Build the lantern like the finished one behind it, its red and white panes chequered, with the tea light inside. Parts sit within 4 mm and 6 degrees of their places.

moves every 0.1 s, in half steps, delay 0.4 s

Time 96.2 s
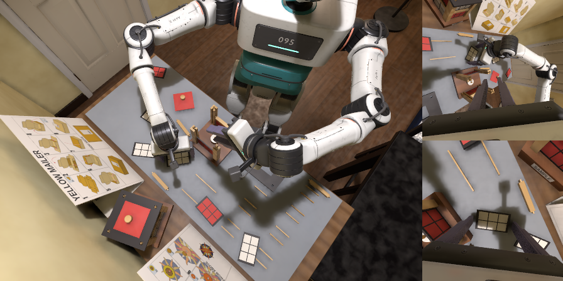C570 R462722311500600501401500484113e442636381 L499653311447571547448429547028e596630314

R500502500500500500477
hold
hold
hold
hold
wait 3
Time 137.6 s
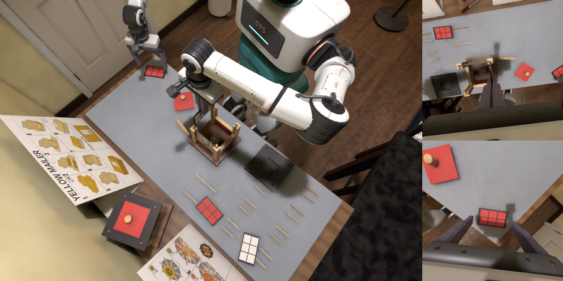C570 R429714420500600500402500518113e453629489 L491670338500600500426500567003e555608300

R500512500 L500508500
R500504500 L500504500
hold
hold
R500502500500500500477 L500514500
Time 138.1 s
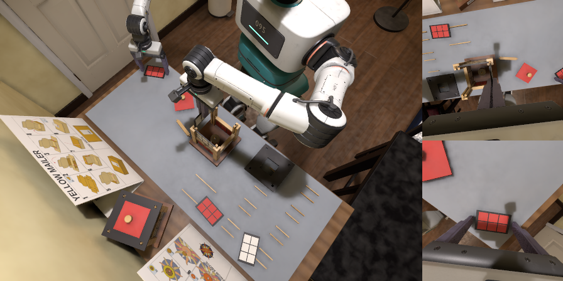C570 R429723420500600500402500519113e452632487 L491675338500600500426500567003e555610299

L500534500
L500562500
L498582501
L499590498
L499586498
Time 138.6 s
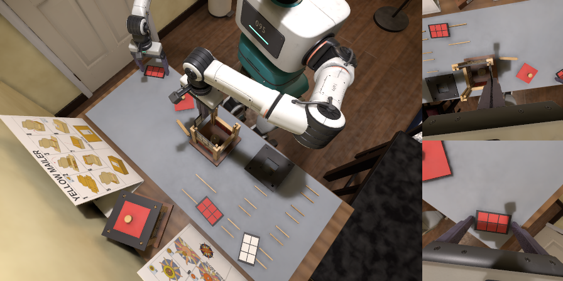C570 R429723420500600500402500519113e451632487 L491678338500600500426500567003e555611299

L500576500
L499564503e490524500
L498542501e494510502
L500522500500500500521e496508501
hold
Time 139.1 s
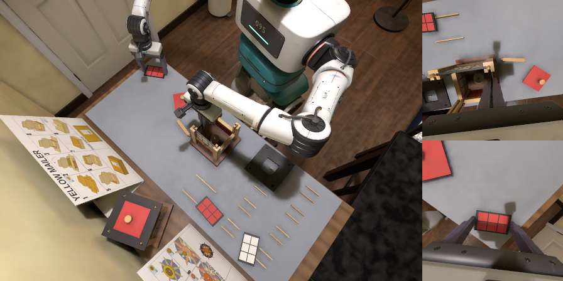C570 R429723420500600500402500519099e451632487 L491700338500600500426500567003e552620296

L500502500
hold
hold
hold
hold
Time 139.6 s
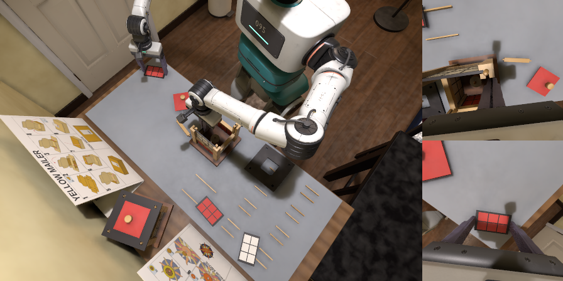C570 R429723420500600500402500519099e451632487 L491708338500600500426500567003e551624296

hold
hold
R504486495496498498500 L499488498
R510466486492494496500 L499474498
R524438464486486493500 L498456501505502504500
R541420443476478490500 L496440505513506508500
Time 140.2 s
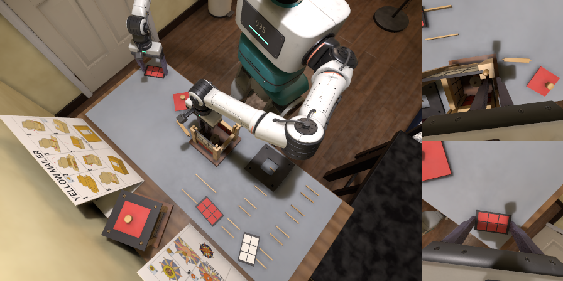C570 R429723420500600500402500519099e451632487 L491708338500600500426500567024e551624296

R553412425471474489500e506480506 L491432508523512513500
R559414419471472489500 L488432511528516517500
R563418414469472490500 L483432511530516519500
R563420411467474491500 L481432515531516520500
R565422410467474494500 L478432517529516521500
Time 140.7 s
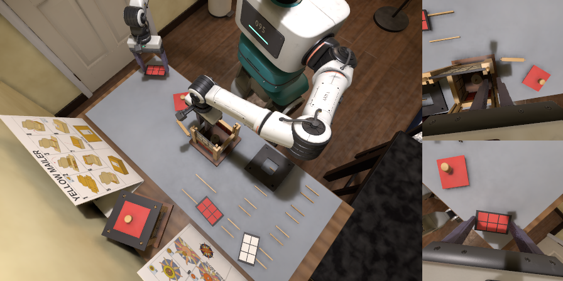C570 R434711412505599489401506508099e453630490 L490699338497600505427495568024e555622295

R567424409465474495500e495488482 L478432517529514521500
R565428408463476496500 L475432520530514523500
R564430406463478496500 L473434521528514524504
R565440408464478497500 L469442526527512525500
R563450411466480499500 L468452531525510522500
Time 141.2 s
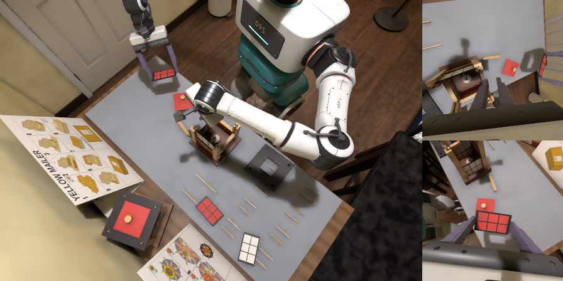C570 R453687386520590462403512477099e452625486 L485678343481592535444460572024e567625288

R549474433474486501500 L473474528518508517500
R530494458483492500500e495506482 L483496521511506512500
R511502481e498502494 L493504512506502506500
Le506498498
hold
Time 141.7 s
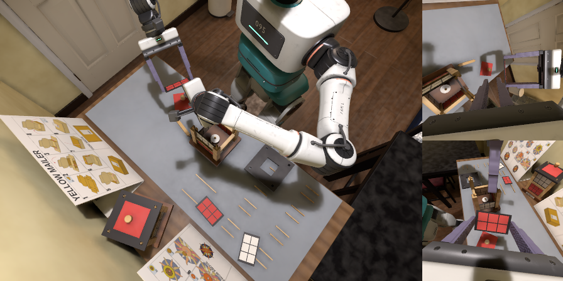C570 R469671364531576442410503457099e450626478 L478663348469576558461435565028e568629287

R500502500500500500500
R500502500
hold
hold
L497508507
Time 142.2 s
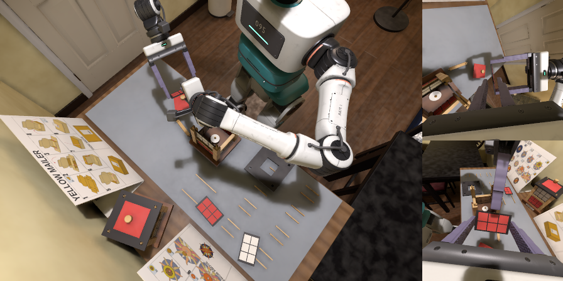C570 R472670358533571438412500453099e449626475 L476663351467571562466429562028e568631287

L493518514500502500500
L488528522
L485530524
L488524522
L493514512
L498506504
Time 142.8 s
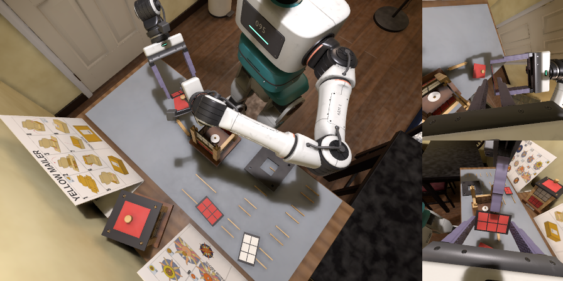C570 R472671358533571438412500453099e449626475 L475665353468571563467430563028e567632287

hold
hold
L500500500500500500472
hold
hold
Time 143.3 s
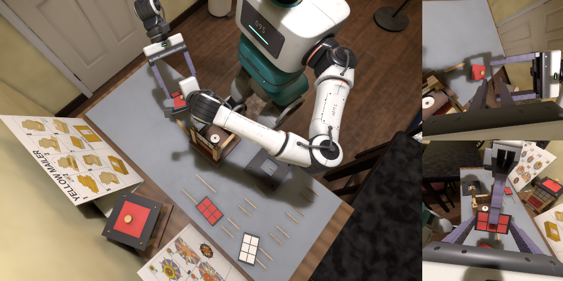C570 R472671358533571438412500453099e449626475 L473670357468571563467430563028e564634288

hold
hold
hold
hold
hold
R498498501500500500514
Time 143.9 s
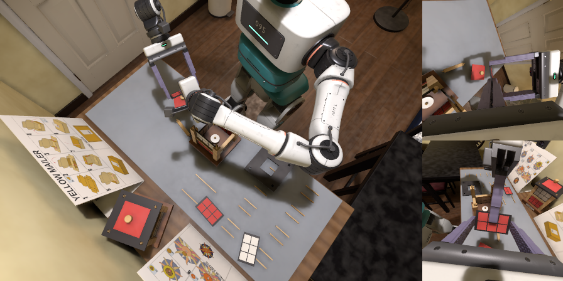C570 R473671358533571438412500453099e449626475 L473670357468571563467429563003e564634288

hold
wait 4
R496496505501498502500 L504494495499498498500
R490490514504498502500 L510488483494496494500
R487508506509498506500 L528482467485494486500
R484546484519496514500 L550476445474490476500
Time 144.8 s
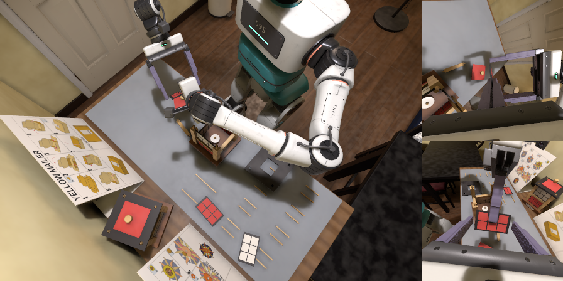C570 R472671358533571438412500453113e449626475 L473670357468571563467430563003e564634288

R485578464527492518460 L567476428468484471500
R488590457528492520460 L579482420464482469500
R492594460528492520460 L584490421464482469500
R495592460528490520500e513494387 L587494422463482470500e533452506
R496590462530490519500 L586504420461482471500
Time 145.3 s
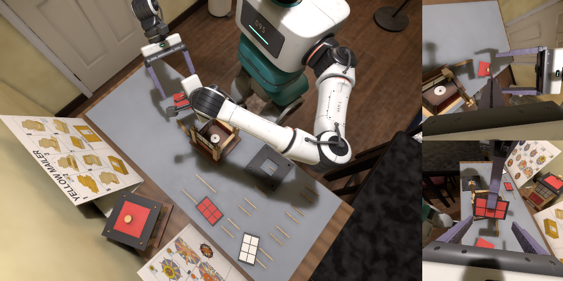C570 R470674358530577444413499451113e448625471 L479666350472580553457440568003e567627288

R495588467528492520460 L584514424463480474500
R494576477523494516460 L566522441468484481500
R497552488517496510460 L540528466476490485500
R498528497509498506469 L517522486486494490500
R499512498 L505512497
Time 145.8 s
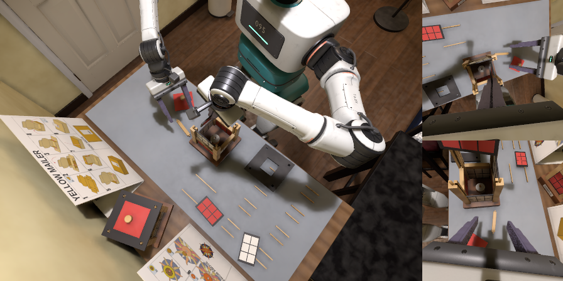C570 R467699347520593470418499443074e450624441 L501664329490598519433479572003e576614289

R500502500 L502504499
hold
hold
hold
R500508500 L500504500
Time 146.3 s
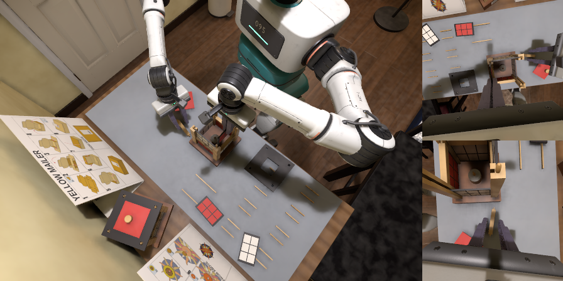C570 R467711344513598484420500440032e454628428 L511669320500600500426500567003e579613289

R500516500 L500510500
R500530500 L502518499
R500538500 L502522499
R500540500 L500524500
R500536500 L500520500
R498524501 L500514500
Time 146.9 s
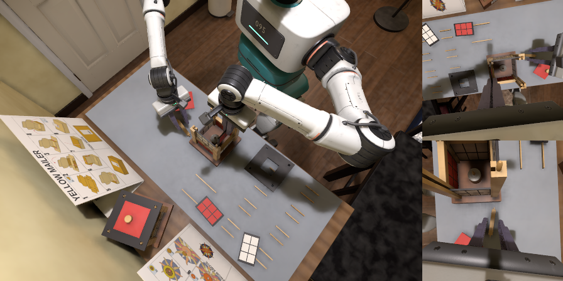C570 R467713344513598483420500440032e454629428 L511670320500600500426500567003e579613289

R500512500 L500508500
hold
hold
hold
R500500500500500500475 L500514500
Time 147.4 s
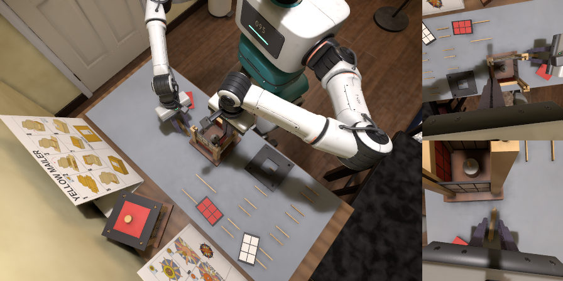C570 R467722344513598484420500440032e454634427 L511676319500600500426500567003e579616288

L500532500
L500554500
L500564500e497520495
L500550500e498514497
L500528500500500500521e501508497
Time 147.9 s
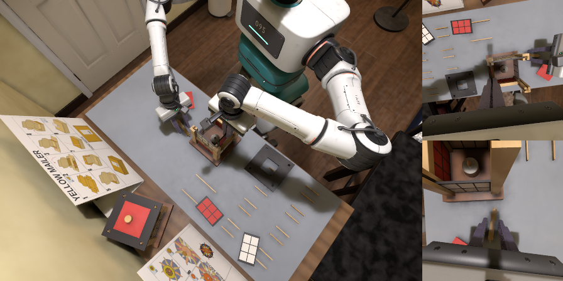C570 R467722344512598483420500440032e454634426 L511678319500600500426500567003e579616288

hold
L500502500
L500500500
hold
hold
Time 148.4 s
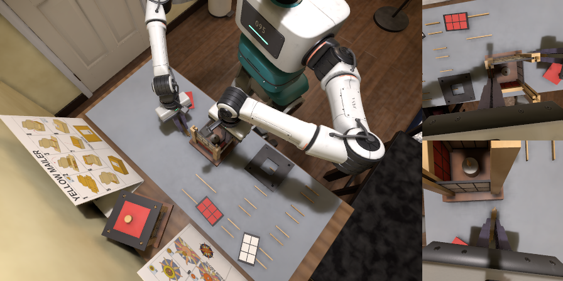C570 R467722344513598483420500440013e454634427 L511690320501600501426500567003e578621286

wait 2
R500488500500506500500 L500482500
R500472500501512502500 L499460498500504500500
R500450500503526501500 L495434489501520502500
R502434499504538499500 L489420473501540502500
R502422499506544501500 L480438441502554503500
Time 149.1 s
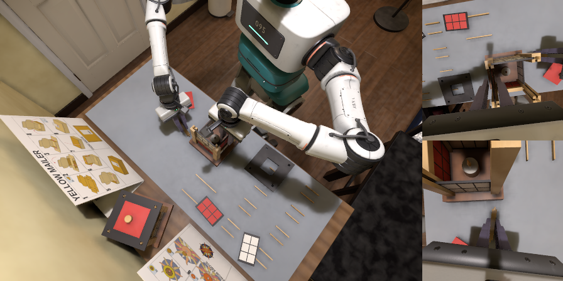C570 R467722344513598483420500440013e454634426 L511690320501600500426500567024e578621286

R506420498504548502500e519432499 L469468415502560503500
R509420496503550501500 L466502400502562503500
R512420497503548501500 L465522398501564504500
R518420495503548501500 L466540403499564506500e483522497
R524422493501550502500 L465550405497562507500
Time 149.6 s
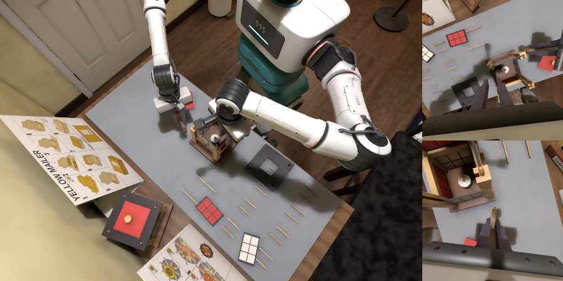C570 R467708344507598483407501464013e455624428 L508674313499600501446498584024e579617287

R529426490499550503500 L467558409497562507500
R535432488498548501500 L468566413499564506540
R547440488497548499500 L471574421497564507540
R556454484497548499500 L474582429497562507540
R564482484497548502500 L479588440497560507540
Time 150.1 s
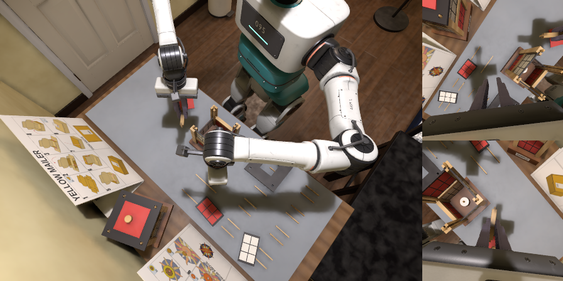C570 R471686343498599484400500510013e462607427 L499680287497600504501496600024e576623286

R561506483497544502500 L482588452497556507525
R538522489497534499500 L488570472497544507500
R515524494497522499500 L492546488496528505500
R504514499 L496522498497512502500
L500508500498504501500
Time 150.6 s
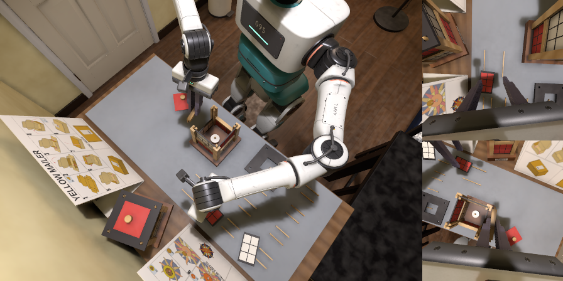C570 R484673339489598484415499552013e474595421 L492700267495600507556497583067e566634287

R500500500
hold
hold
R500504500 L500508500
R500510500 L500516500
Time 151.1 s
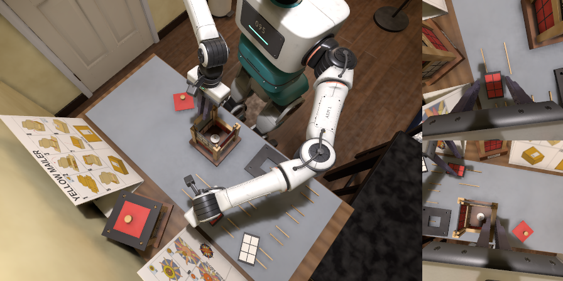C570 R490677337486598485425500567013e479594418 L490711263494600507574500568074e564640288

R500518500 L502530499
R499524498 L502538499
R500524500 L502540499
R500522500 L499534498
R500514500 L500524500
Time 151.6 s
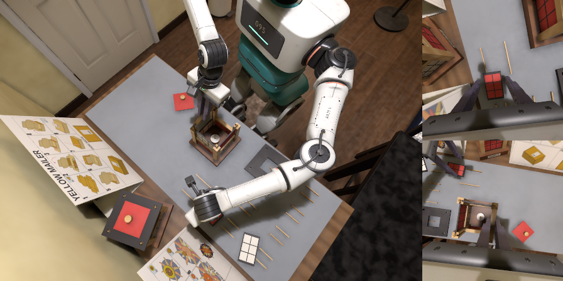C570 R490679337486598485425500566013e478595417 L491714263493600507574500568074e564641288

R500508500 L498512501
L500504500
hold
hold
hold
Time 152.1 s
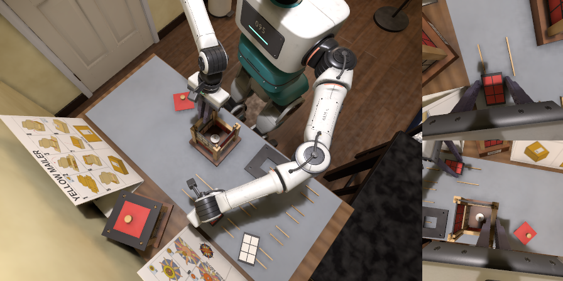C570 R490684337486598485425500566013e478596416 L491722263494600507574500568074e563645288

R500510500e503496498 L498500501500500500476
R500524500
R500544500 L500500500
R500558500
R500560500
R500552500
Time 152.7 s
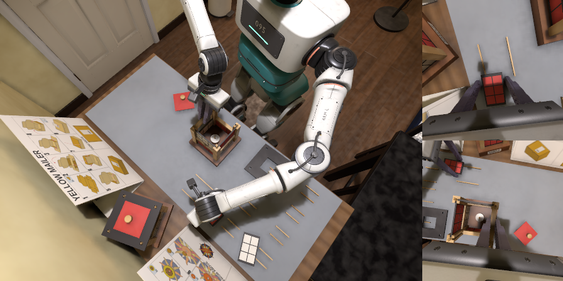C570 R490685337486598485425500566013e478596416 L491722263493600507574500568072e563645288

R500536500
R500518500500500500519
R500506500
hold
hold
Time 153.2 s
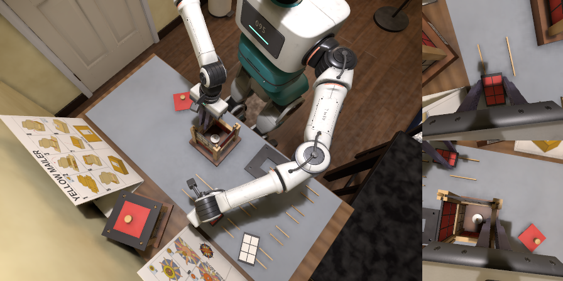C570 R490700337486598485425500566013e477601412 L491722263493600507574500568059e563645288

hold
hold
hold
hold
R500484500497502499500 L501486502504496499500
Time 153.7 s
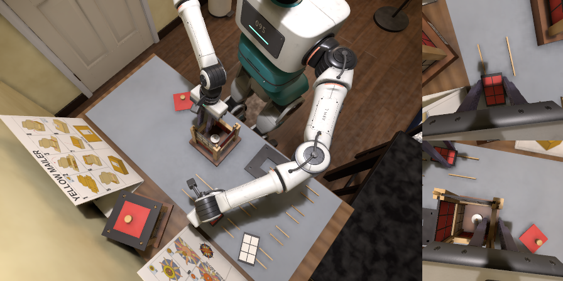C570 R490701337486598485425500566032e477602411 L491722263493600507574500568059e563645288

R502466496493504497500 L504468507510488500500
R515444480484514491500 L511440517521476498500
R531428464476524485496 L521420524530464494500
R544422451468530481500 L530410533536458493500
R550422442465530477500 L533408538538456491500
R556428436466528475500 L535408541539458486500
R557432430469528472500 L539408544539458483500
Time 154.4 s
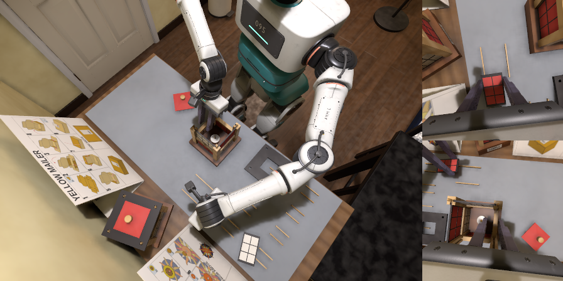C570 R492692334489597477431509571032e477599414 L492713265493598517564492576059e564642288

R559436426470528470500 L540410545540460480500
R561442425469526468500e532484490 L543412546540462478500e525478495
R558452425470524470500e535488484 L542418551539464476500
R552462426473522470500e532498476 L540428552535468477500
R537482441480516475500e523502477 L531460542528478481500
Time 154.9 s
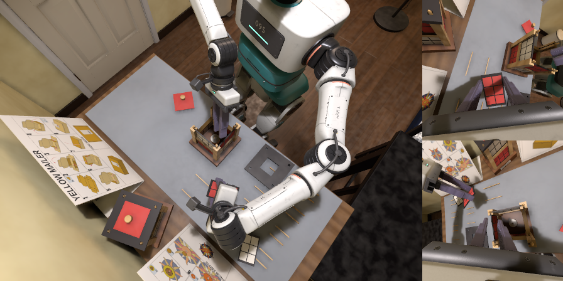C570 R506672317500587451458545579028e480592418 L502688276491588546527457586059e570636286

R519500461487508485500 L516490530518486488500
R507506481493504493500 L507502517510494493500
R501502494 L502502506
hold
hold
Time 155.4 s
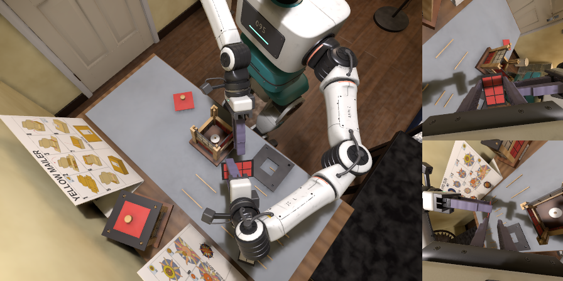C570 R519662299509572431488569571028e488590413 L512671288490572569493431572059e579633284

hold
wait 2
Re480518499
Re461536495
Re455544494
Re457548493
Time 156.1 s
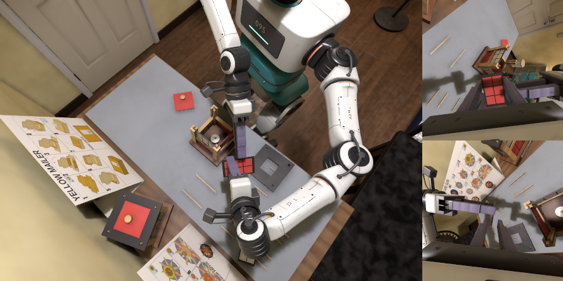C570 R520663297509571430490571570028e490590412 L512671289490571570491429570059e580634284

Re458554492
R502500499e462558490
Re466562489
R499502498e473558489
R500508493e488542486
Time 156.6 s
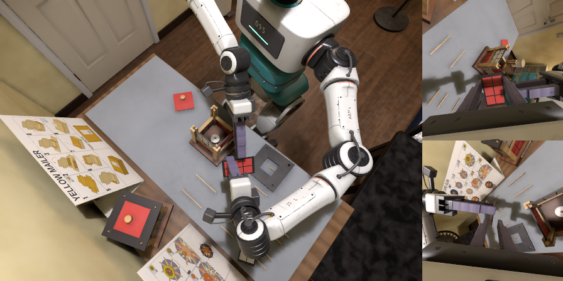C570 R520663297509571430490571570028e478602410 L512671289490571570491429570059e580634284

R503516483502500499500
R507526474
R504530471
R504522478
R502512489
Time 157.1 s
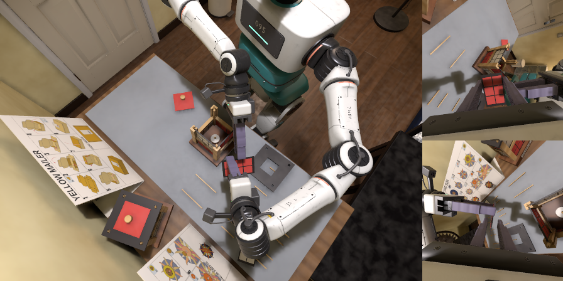C570 R520665296510571430490570570028e474615406 L512671289490571570491429570059e580634284

hold
R499500498
R499500498499500498472
R500500500
hold
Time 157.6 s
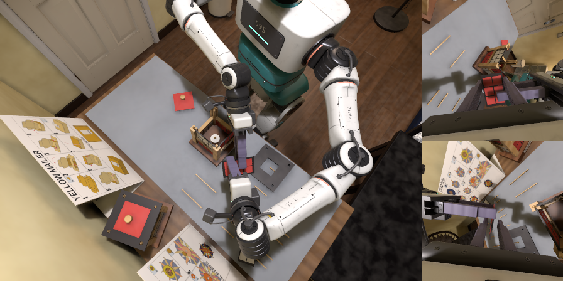C570 R520670291510571431490570571028e476618403 L512671289490571570491429570059e580634284

hold
hold
hold
hold
hold
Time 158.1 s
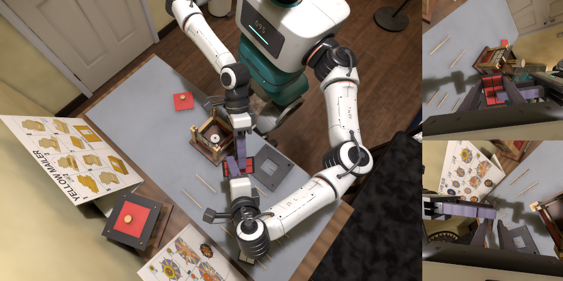C570 R520670291510571430491571570018e476619403 L512671289490571570491429570059e580634284

L499500498499500498514
hold
R500500500501500502500
R501500502
L502498496498500501500
L504492485497502502500
R498498501501498502500 L507490464491504504500
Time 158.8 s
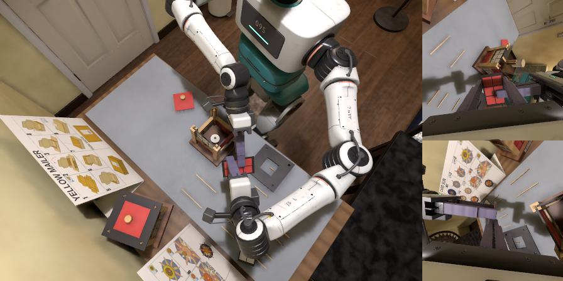C570 R520669291511570430491571570003e476619403 L512671289491571570490429570059e580634284

R495492513506494506500 L515508429478506507500
R488484532514490510500 L524530399468510510500
R473478560525482519500 L529550386463514510500
R455478583534474525500 L529562386461516510500
R442480597540468526500 L530572388461516510500
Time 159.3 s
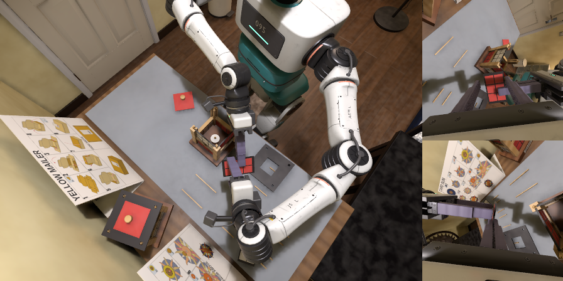C570 R520669291510571431490570571003e476618403 L513670285490573568492432573073e579633284

R440486604544464526500 L530578388460518508540
R436494606546460522500 L530582391458518506500
R432500604547460519500 L528582394459518504500
R435510600544460516500 L526586403461518502500
R441520588541464514500 L521584416463516503500
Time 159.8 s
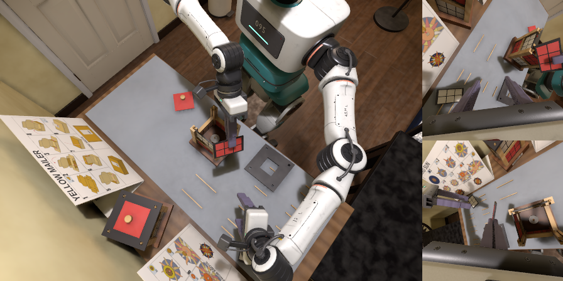C570 R511664308507587451464548580003e473612408 L520683257489590543508458590073e576632285

R459528561532474508500 L514566442472512502500
R479528533521484505500 L508544468483508500500
R492518513511492502500 L504522488
L501506497
L500500500498500501500
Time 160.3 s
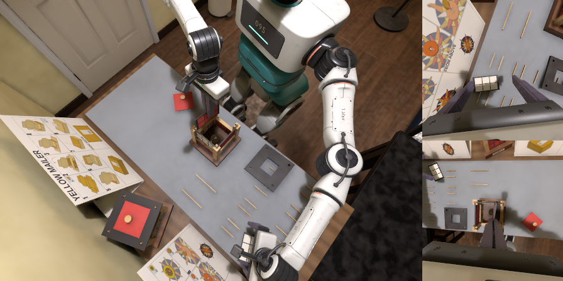C570 R495665335502600490431508572003e471610412 L527705230490599511525492597113e578639284

hold
L500500500
hold
hold
hold
